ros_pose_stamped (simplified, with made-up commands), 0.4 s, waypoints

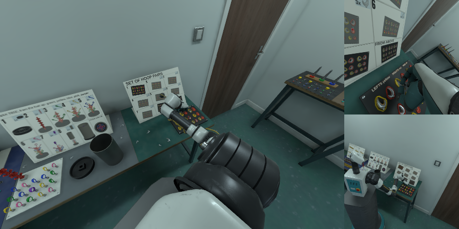R 394 -543 46, 0 1 -100, 4 -100 -1, 0, tips 18 36 106, 19 55 108, 7 44 68, -10 41 61, -21 40 55. Base. Head -48 47. Camera 47 -65 664, 45 -51 -74, -75 -66 0
pose: {position: {x: 0.3935, y: -0.5432, z: 0.0464}, orientation: {x: -1.000, y: -0.021, z: -0.001, w: 0.003}}
gripper: {position: 0.0000}
thumb: {thumb_x: 0.0176, thumb_y: 0.0359, thumb_z: 0.1062}
index: {index_x: 0.0187, index_y: 0.0546, index_z: 0.1078}
middle: {middle_x: 0.0068, middle_y: 0.0441, middle_z: 0.0677}
ring: {ring_x: -0.0095, ring_y: 0.0408, ring_z: 0.0609}
little: {little_x: -0.0215, little_y: 0.0405, little_z: 0.0549}
base: {forward: 0.0000, left: 0.0000, turn_left: 0.000}
head: {pan: -0.846, tilt: 0.819}

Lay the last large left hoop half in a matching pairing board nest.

pose: {position: {x: 0.3939, y: -0.5623, z: 0.0350}, orientation: {x: -0.995, y: 0.096, z: 0.000, w: 0.002}}
gripper: {position: 0.0004}
thumb: {thumb_x: 0.0177, thumb_y: 0.0377, thumb_z: 0.1056}
index: {index_x: 0.0185, index_y: 0.0538, index_z: 0.1064}
middle: {middle_x: 0.0068, middle_y: 0.0442, middle_z: 0.0677}
ring: {ring_x: -0.0097, ring_y: 0.0402, ring_z: 0.0616}
little: {little_x: -0.0211, little_y: 0.0395, little_z: 0.0554}
base: {forward: -0.0002, left: -0.0004, turn_left: 0.000}
